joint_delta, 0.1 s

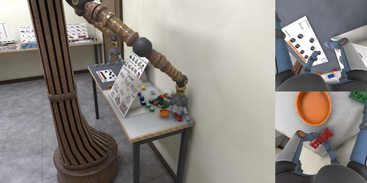R joints 55 62 -121 58 78 -51 17, 644 -493 25, -1 0 -100, 100 -3 -1, 31, tips 0 -26 179, 145 0 158, 0 25 179, -145 0 158. L joints 81 75 -131 94 68 -52 -131, 484 551 119, 0 0 -100, 92 38 0, 40, tips 0 30 179, 146 0 157, 0 -30 178, -146 0 157. Torso joints 613. Base. Camera -114 -1546 864, 34 82 -45, 92 -38 0

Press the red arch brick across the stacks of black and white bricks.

R501500499501498501502482t500504500i500500500m500496500r500500500 L500500500500500500500501t500500500i499500500m500500500r500500501 B500500500
